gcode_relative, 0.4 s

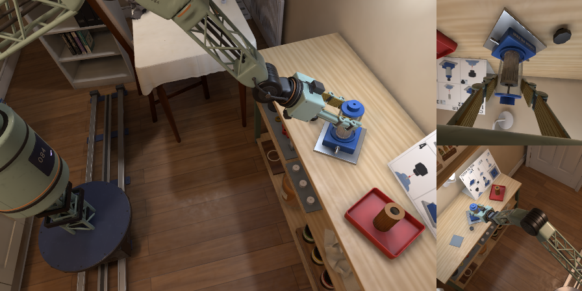R 1208 -180 146, 82 -12 -55, 15 99 1, 70. Camera 728 -718 887, 4 59 -81, 97 -21 -11

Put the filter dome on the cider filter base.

G91 G1 X0.3 Y0.0 Z-20.8 A0.0 B0.0 C0.0 S60.1
